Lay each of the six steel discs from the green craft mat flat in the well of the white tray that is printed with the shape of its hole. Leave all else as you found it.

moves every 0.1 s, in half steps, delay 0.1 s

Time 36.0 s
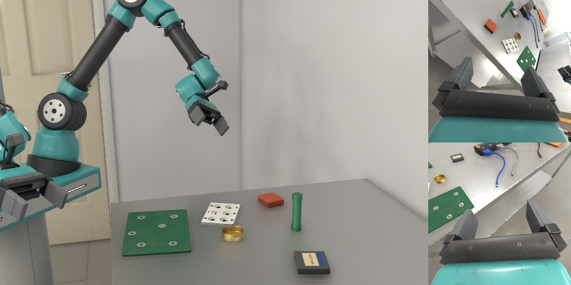C516 R416597471581535453456482412094 L498593605539542418432453444094

hold
L502500499
L503500494502500499500
L507502483505498497500
L512504471508496493500
L514506458511496492500
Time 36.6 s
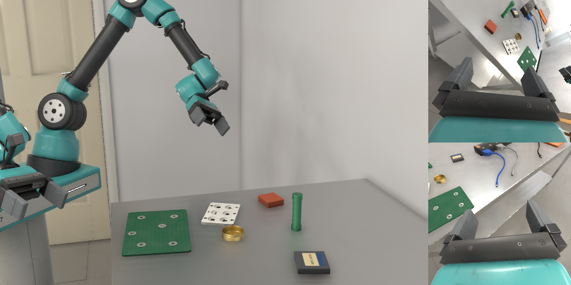C516 R416598471581535453456482412094 L500593603540543419432456442094

L515506449516496491500
L513506441519496492500
L510510431521496493500
L503512421526498493500
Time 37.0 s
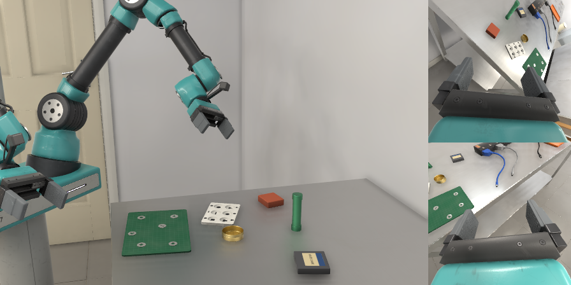C516 R416598471581535453456482412094 L503595590545551427431468435094

L492510418529500495500
L481512415530502497500
L469514412532506501500
L456514410534508504500
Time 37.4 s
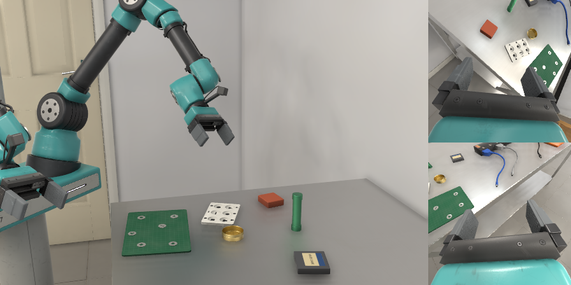C516 R416598471581535453456482412094 L500598572546565439430485430094

L441512411535512506500
L428510414534516509500
L418508419532520512500
L413508427531522515500
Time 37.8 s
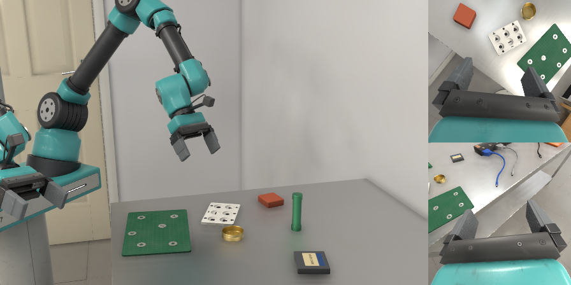C516 R416598471581535453456482412094 L486600552537581455423500436094

L409504433528522514500
L409502440526522515500
L415500453524522514500
L422498460519520515500
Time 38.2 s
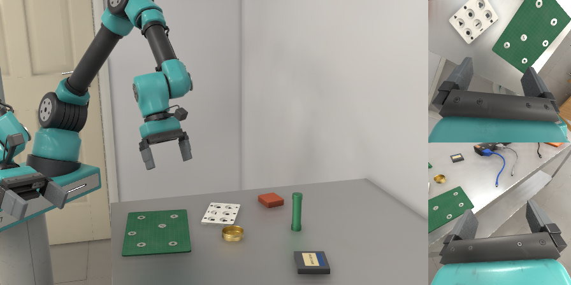C516 R416598471581535453456482412094 L466601539521593469413503451094

L434498470516516512500
L446498477512514509500
L465498485507510508500
L483498493
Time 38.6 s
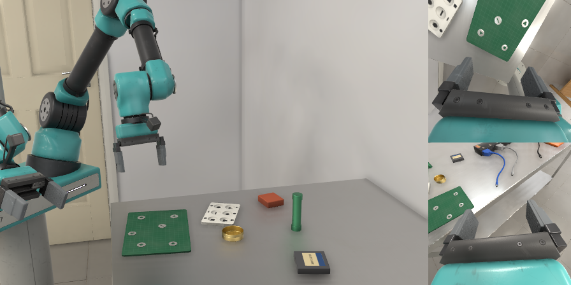C516 R416598471581535453456482412094 L453600532510597478408501461094

L494500497501502502500
hold
hold
hold
